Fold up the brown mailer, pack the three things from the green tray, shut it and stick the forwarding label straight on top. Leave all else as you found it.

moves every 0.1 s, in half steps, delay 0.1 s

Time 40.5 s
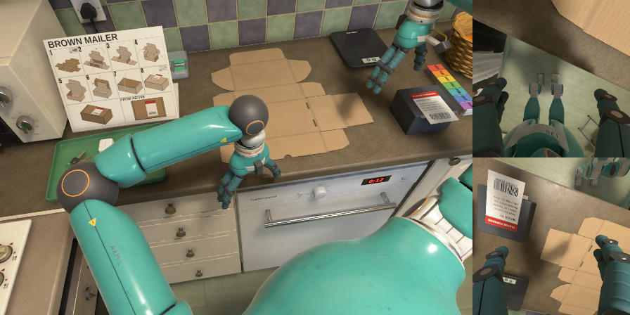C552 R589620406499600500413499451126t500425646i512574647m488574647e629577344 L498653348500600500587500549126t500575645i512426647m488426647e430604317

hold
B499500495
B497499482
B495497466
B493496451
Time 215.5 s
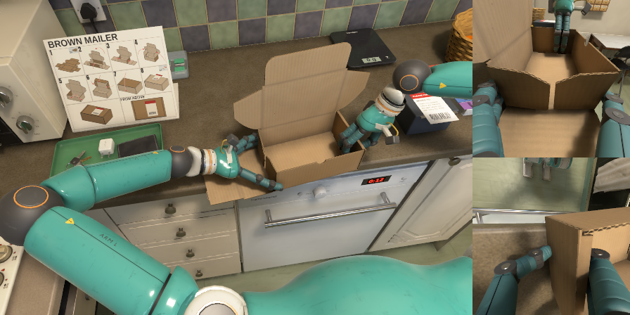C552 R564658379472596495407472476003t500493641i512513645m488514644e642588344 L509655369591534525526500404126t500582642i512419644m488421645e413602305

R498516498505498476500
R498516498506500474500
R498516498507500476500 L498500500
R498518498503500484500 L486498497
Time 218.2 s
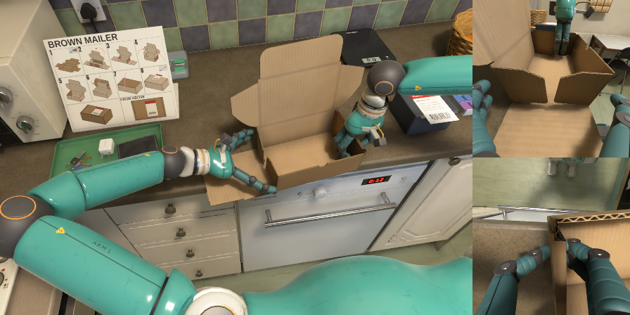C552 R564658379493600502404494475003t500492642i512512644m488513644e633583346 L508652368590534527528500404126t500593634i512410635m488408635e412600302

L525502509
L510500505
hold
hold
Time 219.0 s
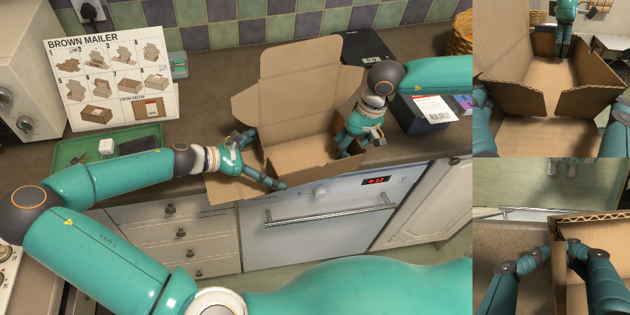C552 R564658379493600502404494474003t500492642i512512644m488513644e633583346 L511652369590534527529500404126t500590636i512411637m488412637e413601304

Lt500493503i500506503m500505502
Lt500493504i500507504m500505503
hold
Li500507504
hold
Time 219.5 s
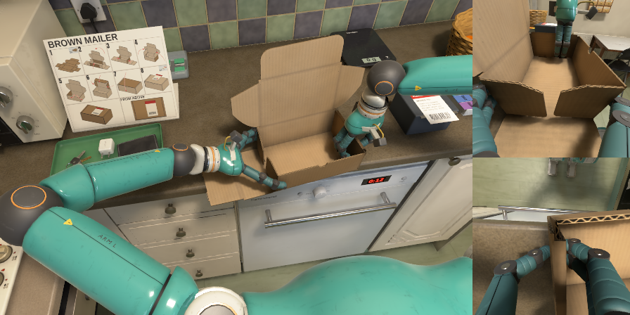C552 R564658379493600502404494474003t500492642i512512644m488513644e633583346 L511652369590534527529500404126t500587638i512413638m488416640e413600304

Lt500495503m500503502
hold
Lt500494503i500506504
hold
hold
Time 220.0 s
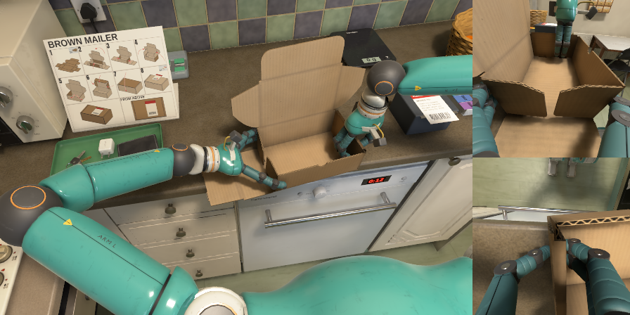C552 R564658379493600502404494475003t500492642i512512644m488513644e633583346 L511652369590534527529500404126t500586638i512413639m488417640e413600304

Li500508504m500504502
hold
R502522500500500494500
R500526500499500490500
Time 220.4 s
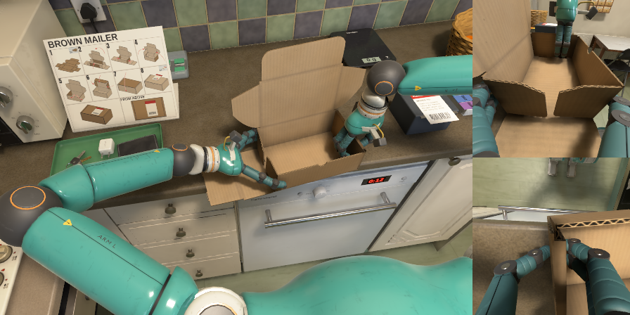C552 R564658379494600502403495475003t500493642i512512644m488513644e632583347 L511652369590534527529500404126t500585638i512415639m488417641e413600304

R500528500499500488500e475492510
R502532500501500488500
R502534500501500490500
R502536500499500490500
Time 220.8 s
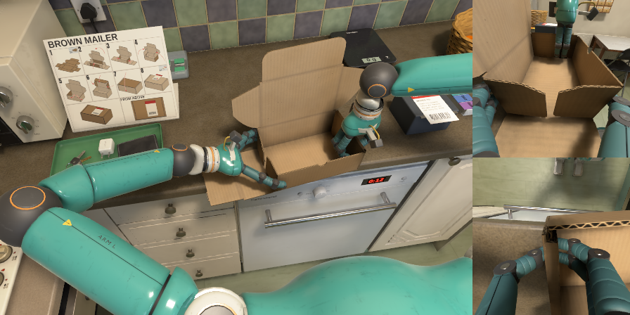C552 R563658379501600504403502475003t500492642i512511644m488512643e629580347 L511652369590534527529501404126t500585639i512415639m488417641e413600304

R502536500 Li500506503
hold
R504530500
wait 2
R502520500t500516492i500487496m500489497
R500512500t500505498i500496499m500497499
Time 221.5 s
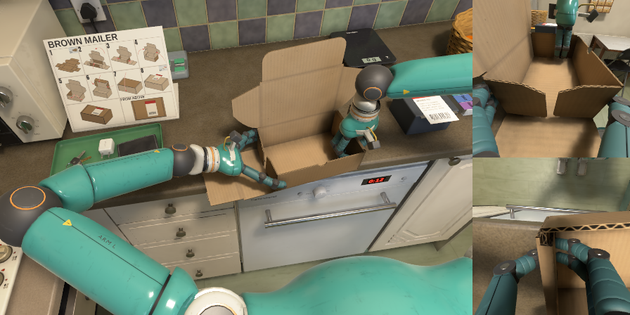C552 R563659379503600504403504474003t500491642i512511644m488512643e627580348 L511652369590534527529500404126t500585639i512415639m488417641e413600304

R498510500t500499500i500501500m500501500
Rt500498500i500502500m500502500 Li500505503
R500510500t500498500i500503500m500503500
Rt500498499i500505501m500504500 Li500504502
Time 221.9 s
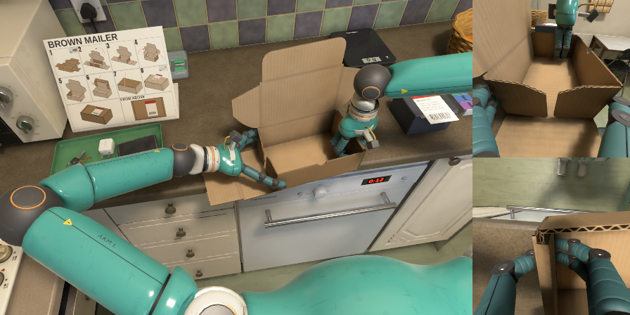C552 R563659379504600503403504474007t500488643i512511643m488513643e626580348 L511652369590534527529500404126t500585639i512416640m488418641e413600304

R502504500i500506502m500505501
R502500500i500507502m500505501
Rm500505501 Lm500503502
Ri500505502m500502501
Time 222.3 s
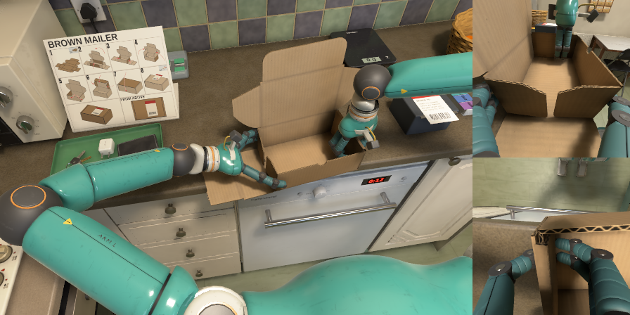C552 R563659379504600503403504474013t500486642i512515643m488517643e627580348 L511652370590534527529500404126t500584639i512416640m488418641e413600304

Ri500504502m500498500
Ri500504502m500497500 Lt500496503
Rm500496500 Lt500495503i500504502m500504501
hold
